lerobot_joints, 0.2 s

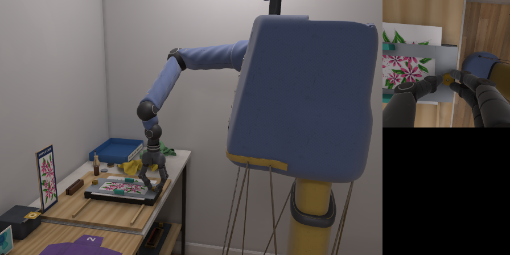R joints 86 32 -121 120 -63 -19 -13, 550 -130 78, 0 0 -100, -99 -12 0, 13, tips 0 -18 175, 15 17 177, -15 18 177. Torso joints 898. Base. Camera -33 1207 778, 28 -92 -27, -95 -30 2
{"j1.pos": 86.2, "j2.pos": 32.2, "j3.pos": -120.6, "j4.pos": 119.9, "j5.pos": -62.7, "j6.pos": -18.9, "j7.pos": -12.7, "grip.pos": 8, "thumb_x.pos": 0.0, "thumb_y.pos": -17.7, "thumb_z.pos": 174.8, "index_x.pos": 15.2, "index_y.pos": 16.7, "index_z.pos": 176.9, "middle_x.pos": -15.2, "middle_y.pos": 18.1, "middle_z.pos": 177.4, "t1.pos": 898.4, "forward.pos": 0.0, "left.pos": 0.0, "turn_left.pos": 0.0}

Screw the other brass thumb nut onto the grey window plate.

{"j1.pos": 85.3, "j2.pos": 32.8, "j3.pos": -119.3, "j4.pos": 119.8, "j5.pos": -63.7, "j6.pos": -19.1, "j7.pos": 5.9, "grip.pos": 0, "thumb_x.pos": 0.0, "thumb_y.pos": 8.2, "thumb_z.pos": 161.4, "index_x.pos": 15.2, "index_y.pos": -2.4, "index_z.pos": 168.3, "middle_x.pos": -15.2, "middle_y.pos": -5.9, "middle_z.pos": 167.4, "t1.pos": 899.1, "forward.pos": -0.1, "left.pos": -0.1, "turn_left.pos": 0.0}
